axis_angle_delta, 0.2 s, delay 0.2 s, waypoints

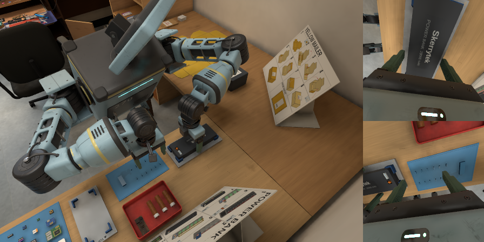R 436 -119 85, 0 0 -100, -9 -100 0, 92. L 451 64 40, 0 1 -100, 100 -8 -1, 92. Base. Camera 852 -282 802, -51 39 -77, 64 77 -4

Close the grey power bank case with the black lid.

right rotation: -0.15 0.99 0.04 0.2
left position: -0.1 0.5 1.9; rotation: 0.24 -0.97 -0.03 0.4
